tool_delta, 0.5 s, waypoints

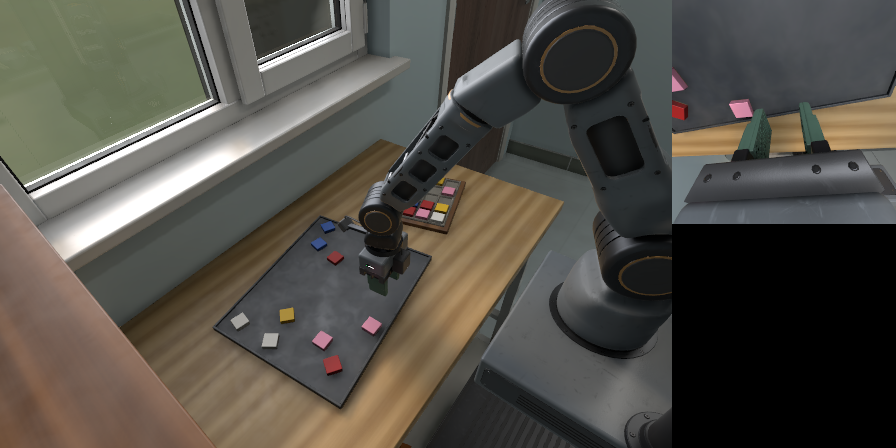R 41 612 499, 1 100 0, 57 0 82, 37. Base. Camera 689, -6 67 74, 100 9 0

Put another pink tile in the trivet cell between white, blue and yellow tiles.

R490434524500500505500 B500500500
